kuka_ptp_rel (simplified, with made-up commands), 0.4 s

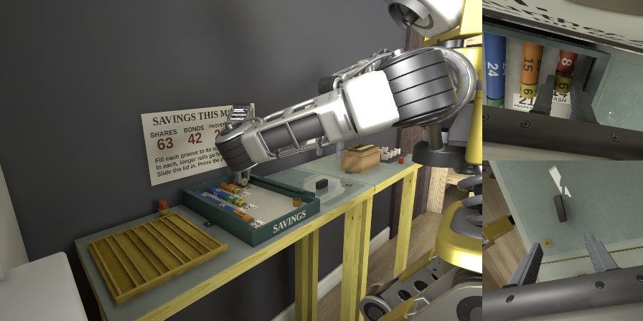R joints 110 41 -109 126 -81 76 -3, 336 -127 914, 0 0 -100, 100 -10 0, 61. L joints 69 17 -67 74 63 -97 44, 532 78 850, 8 -1 -100, -12 -99 0, 24. Torso joints 360. Base. Camera -47 671 1125, 68 -69 -25, -72 -69 -5

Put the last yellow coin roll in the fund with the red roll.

R: PTP_REL {A1 -0.02, A2 0.00, A3 -0.01, A4 -0.06, A5 0.00, A6 -0.01, A7 -0.06}
L: PTP_REL {A1 -1.09, A2 -0.25, A3 -0.46, A4 -0.95, A5 -0.84, A6 1.43, A7 -0.51}
L: GRIP(0.0)
